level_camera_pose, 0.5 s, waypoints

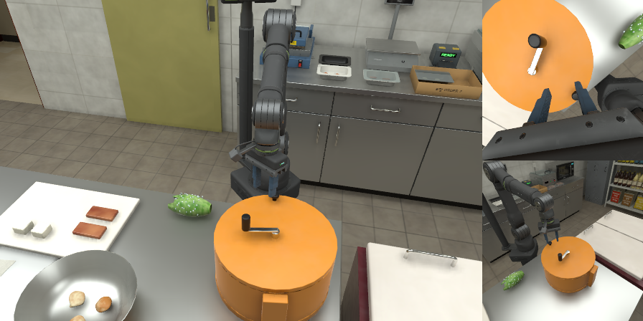R 65 674 771, 0 100 -7, -67 5 74, 48. Camera 951, 0 60 80, 100 0 0
R516668443500600493433505574048

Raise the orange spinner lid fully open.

R525685458500600491400500507048
